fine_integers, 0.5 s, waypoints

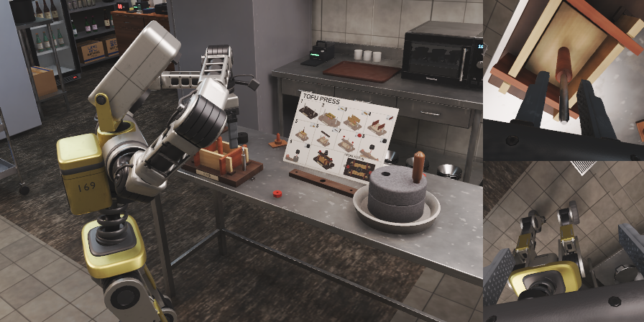R 302 -157 1260, 0 0 -100, 0 -100 0, 110. L 460 418 1027, 1 0 -100, 63 78 0, 31. Base. Camera -54 -1258 1760, 30 84 -45, 93 -37 -6
30247,-15734,126023,31412,-1,5,11000,45984,41835,102718,10417,29563,-16,3093,0,0,0

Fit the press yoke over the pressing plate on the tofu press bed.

30249,-15719,126035,31411,-1,4,11000,46043,41843,102710,10414,29556,-17,6166,10,-4,1
